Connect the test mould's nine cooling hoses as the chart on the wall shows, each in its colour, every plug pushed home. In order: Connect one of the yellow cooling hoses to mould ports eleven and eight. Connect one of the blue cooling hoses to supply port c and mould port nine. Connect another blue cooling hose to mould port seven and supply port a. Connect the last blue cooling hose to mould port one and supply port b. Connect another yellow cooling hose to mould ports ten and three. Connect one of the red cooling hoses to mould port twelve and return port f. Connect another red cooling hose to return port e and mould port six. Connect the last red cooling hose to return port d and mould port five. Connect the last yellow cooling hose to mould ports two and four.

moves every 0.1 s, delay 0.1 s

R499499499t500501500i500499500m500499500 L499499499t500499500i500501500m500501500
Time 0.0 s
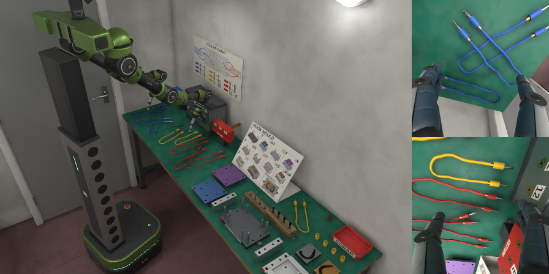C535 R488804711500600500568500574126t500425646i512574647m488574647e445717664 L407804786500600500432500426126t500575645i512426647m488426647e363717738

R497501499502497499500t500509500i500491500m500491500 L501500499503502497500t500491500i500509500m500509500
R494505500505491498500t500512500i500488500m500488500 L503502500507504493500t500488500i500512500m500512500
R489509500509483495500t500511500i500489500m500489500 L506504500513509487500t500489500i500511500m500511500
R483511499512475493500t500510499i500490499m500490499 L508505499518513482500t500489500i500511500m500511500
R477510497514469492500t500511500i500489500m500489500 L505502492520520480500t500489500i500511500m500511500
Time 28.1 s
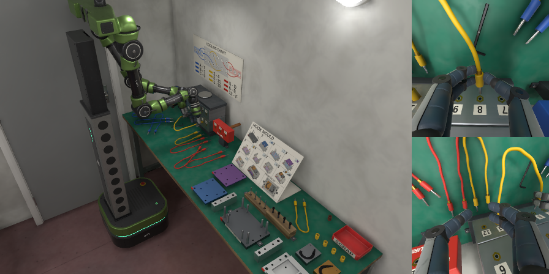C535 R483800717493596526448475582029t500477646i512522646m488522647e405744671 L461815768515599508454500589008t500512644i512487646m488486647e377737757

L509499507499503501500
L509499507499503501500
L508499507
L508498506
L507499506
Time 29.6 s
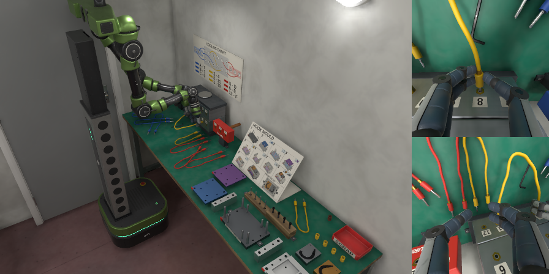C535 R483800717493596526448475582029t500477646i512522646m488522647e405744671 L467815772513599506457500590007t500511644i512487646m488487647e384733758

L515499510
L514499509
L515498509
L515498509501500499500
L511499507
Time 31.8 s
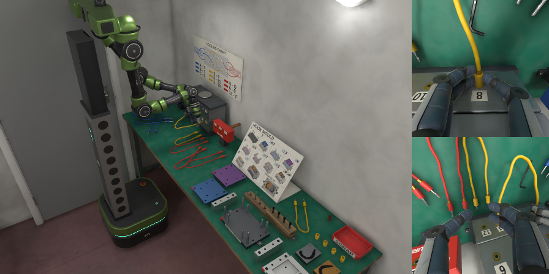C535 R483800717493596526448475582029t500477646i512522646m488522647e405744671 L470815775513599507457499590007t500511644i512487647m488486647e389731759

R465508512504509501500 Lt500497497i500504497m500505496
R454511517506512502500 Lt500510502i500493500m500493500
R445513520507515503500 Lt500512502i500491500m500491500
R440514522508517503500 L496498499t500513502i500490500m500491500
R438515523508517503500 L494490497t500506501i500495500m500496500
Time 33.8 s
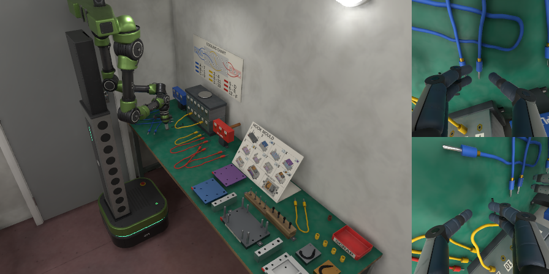C535 R434817736506588548496452588029t500477646i512522646m488522647e391742650 L425818784508600500501500600029t500524645i512478646m488477647e337744761

hold
hold
hold
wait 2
L500509499500496503500
L500518499500492505500
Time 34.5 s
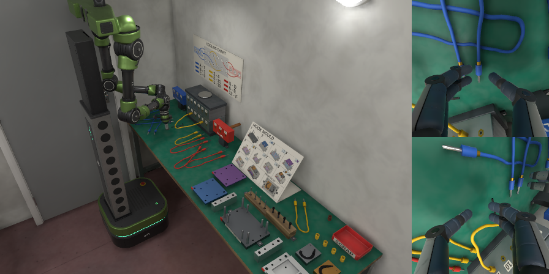C535 R434817736506588548496452588029t500477646i512522646m488522647e391742650 L425820784508600500503500600029t500524645i512478646m488477647e336744761

L501526499500490505500
L500527499500492504500
L500524499
L499518499
L499511499
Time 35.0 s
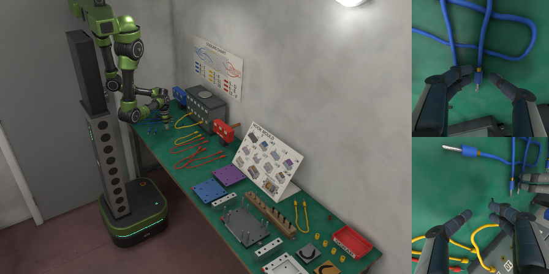C535 R434817736506588548496452588029t500477646i512522646m488522647e391742650 L425828784502600500494500600029t500524645i512478646m488477647e343744761

hold
hold
Lt500496500i500504500m500504500
Lt500495500m500505500
Li500504500m500505500
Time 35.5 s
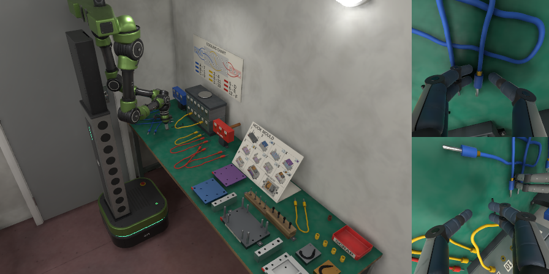C535 R434817736506588548496452588029t500477646i512522646m488522647e391742650 L425831784502600500493500600028t500523645i512478646m488478647e344744761

Lt500495500i500504500m500505500
Lt500495500i500504500m500505500
Li500504500m500505500
Lt500495500i500504500m500505500
Lt500501500i500504500m500501500
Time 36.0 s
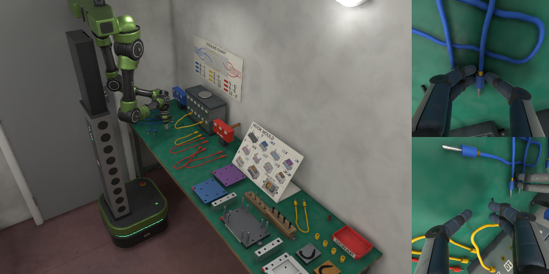C535 R434817736506588548496452588029t500477646i512522646m488522647e391742650 L425831784502600500493500600014t500516645i512484646m488485647e344744761

Lt500501500i500504500
Li500504500m500500499
L499501500i500505500
Lt500495498i500502499m500505498
Lt500486494i500508496m500511496
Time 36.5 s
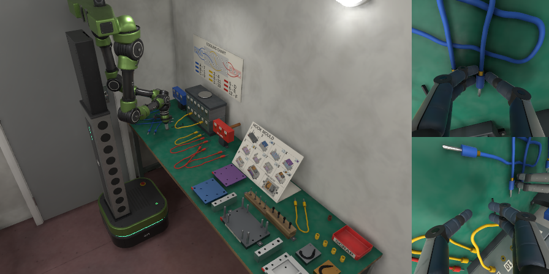C535 R434817736506588548496452588029t500477646i512522646m488522647e391742650 L425831784502600500493500600012t500517645i512489647m488486647e344744761

Lt500479490i500513493m500516493
Lt500479490i500515493m500517493
hold
hold
L499492502
L498482505498499500500
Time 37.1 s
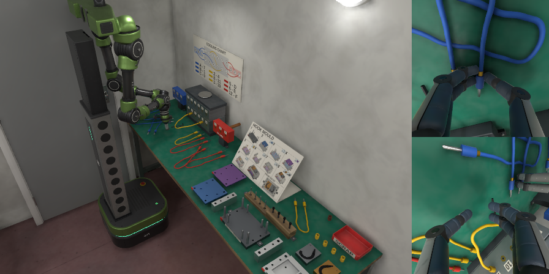C535 R434817736506588548496452588029t500477646i512522646m488522647e391742650 L425831784502600500493500600008t500514644i512489646m488487646e344744761

L497467511494497499500
R499500501 L496455517488494498500
R497500510497500498500 L494447525481491496500
R494501521492501496500 L493445532475488494500
R491502538486501494500 L490456543471487492500
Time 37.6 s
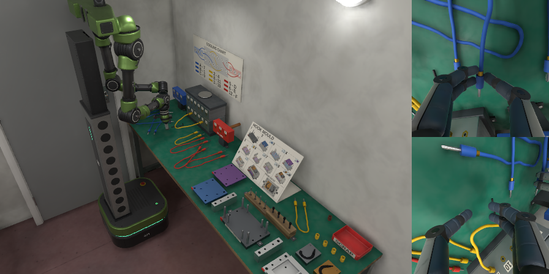C535 R434817737506588547496453588029t500477646i512522646m488522647e391742651 L424819788504599491488510599008t500514644i512489646m488487646e341744761

R488503552481502492500 L488469554469486490500
R486503563478503490500 L487483561471487490500
R484503568476503489500 L486492561474488491500
R484502567477502489500 L488497552479490492500
R484501562478502490500 L490498539485492494500
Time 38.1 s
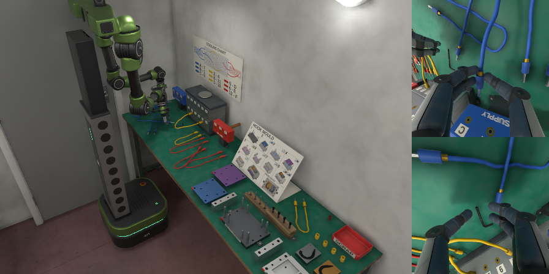C535 R430819755517595526495474597029t500477646i512522646m488522647e401744675 L421808806519588456476548584008t500514644i512489646m488487646e345744765

R486500549482502492500 L493499523491495496500
R489499536486502494500 L495499511
R493499520491501497500 L498499503
hold
hold
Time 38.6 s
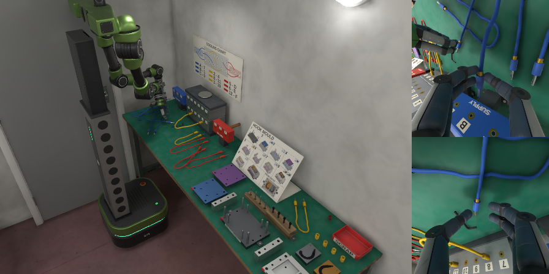C535 R425820774528596502496499600029t500477646i512522646m488522647e403736708 L418807817528579446473561575008t500514644i512489646m488487646e349744770

hold
R500499500
hold
hold
hold
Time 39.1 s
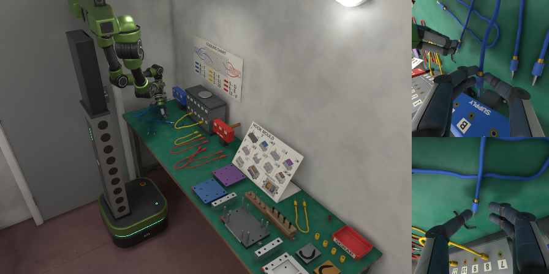C535 R425820774527596501496500600029t500477646i512522646m488522647e403734711 L418807817528580446473560575008t500514644i512489646m488487646e349744770

R500500498 L500499498
R500500497
L501499498
hold
R500499498
hold
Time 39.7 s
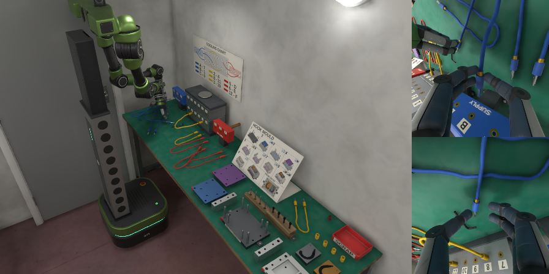C535 R425820774527596501496500600029t500477646i512522646m488522647e403734710 L418807816528580446473560575008t500514644i512489646m488487646e349744770

hold
hold
R502503497501505503500
R505507496501510507500
R508512495501515512500
R510515494501517514500
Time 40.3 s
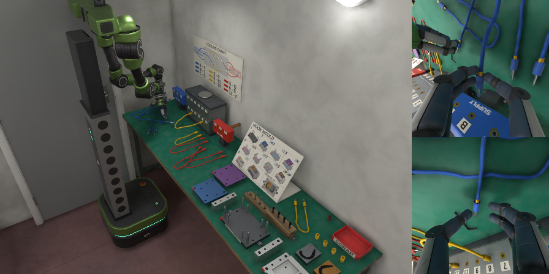C535 R426821773525597501499499600029t500477646i512522646m488522647e404734711 L418807817528580446473560575008t500514644i512489646m488487646e349744770

R509519494501517514500
R508521495501514511500t500503500i500497501m500497500
R504521496501509507500t500506498i500497499m500496499
R502518497t500502500i500498500m500497500 L499499498
R500512498t500506498i500495499m500495499
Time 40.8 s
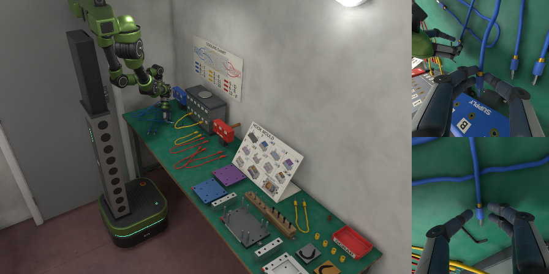C535 R429828772510600498519500598024t500479645i512521647m488520646e410731716 L419807817528580446473560575008t500514644i512489646m488487646e349744770

Rt500511496i500491497m500491497
Rt500499501i500500501m500501501
Rt500496502i500499501m500502501
Rt500499501i500502501m500500501
Rt500509496i500495498m500491497
